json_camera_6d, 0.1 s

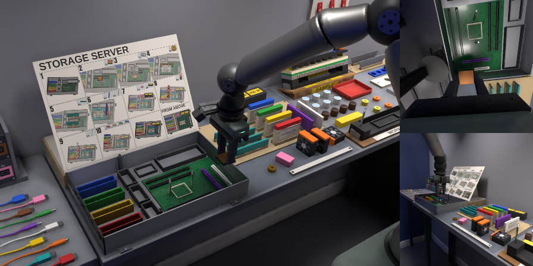R 69 57 1159, -4 82 57, -50 -51 70, 35. Camera 825, 4 -82 -57
{"arm": {"position": [0.069, 0.057, 1.159], "rotation": [-0.865, 0.258, -0.431, -0.501, -0.513, 0.697], "gripper": 0.035}}

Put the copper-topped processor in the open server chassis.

{"arm": {"position": [0.019, 0.065, 1.146], "rotation": [-0.856, 0.266, -0.443, -0.516, -0.508, 0.690], "gripper": 0.025}}
